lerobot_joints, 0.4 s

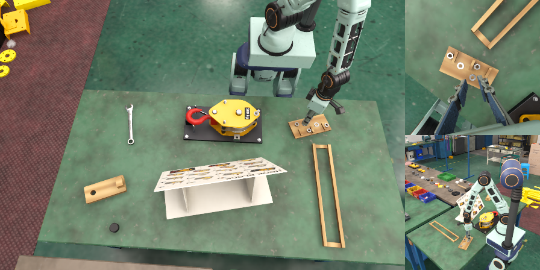R joints -29 26 1 137 0 17 -29, 307 161 61, -1 0 -100, 86 -51 -1, 31. Torso joints 432. Base. Camera 920 -227 1096, -44 -5 -90, -7 100 -2
{"j1.pos": -29.4, "j2.pos": 25.8, "j3.pos": 0.6, "j4.pos": 137.2, "j5.pos": -0.5, "j6.pos": 17.4, "j7.pos": -28.9, "grip.pos": 22, "t1.pos": 432.0, "forward.pos": 0.0, "left.pos": 0.0, "turn_left.pos": 0.0}

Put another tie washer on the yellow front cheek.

{"j1.pos": -28.6, "j2.pos": 26.4, "j3.pos": 1.2, "j4.pos": 137.6, "j5.pos": -0.3, "j6.pos": 16.0, "j7.pos": -29.5, "grip.pos": 22, "t1.pos": 432.1, "forward.pos": 0.0, "left.pos": -0.2, "turn_left.pos": 0.0}
